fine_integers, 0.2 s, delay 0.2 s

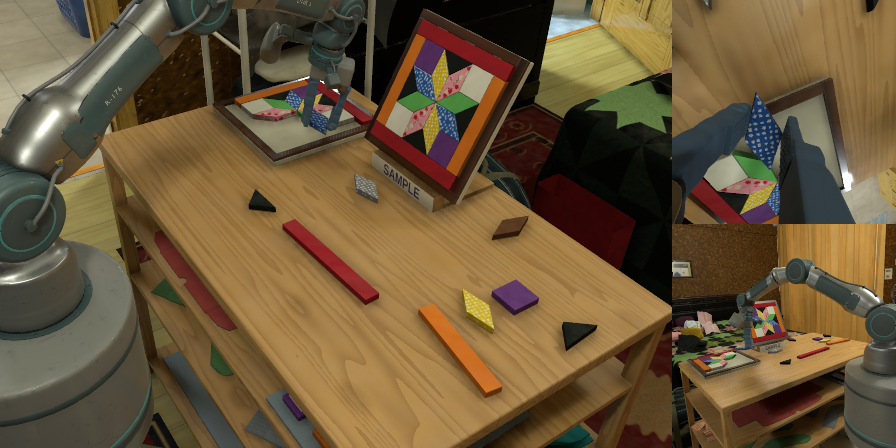R 708 56 80, -14 18 -97, -60 77 23, 37. Base. Camera -279 -870 840, 60 52 -61, 66 -75 2
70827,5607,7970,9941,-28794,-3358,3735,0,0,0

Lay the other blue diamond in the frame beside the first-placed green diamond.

73119,13173,5958,7996,-29641,-3540,3394,3,1,-2
